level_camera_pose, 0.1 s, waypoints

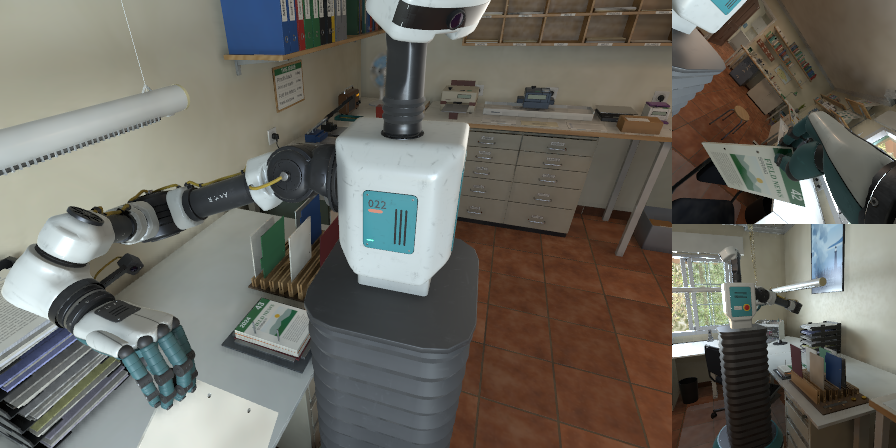R -210 407 298, 41 84 -36, 85 -49 -19, 0, tips 16 40 123, 20 54 125, 5 52 124, -12 49 121, -26 55 108. Base. Camera 864, -2 51 86, 100 4 0
R447602324541584464585451481000t500500500i500500500m500500500r500500500l500500500 B500500500

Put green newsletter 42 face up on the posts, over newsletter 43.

R442611331534592483586462466000t499529485i499480490m499493496r501497499l499500500
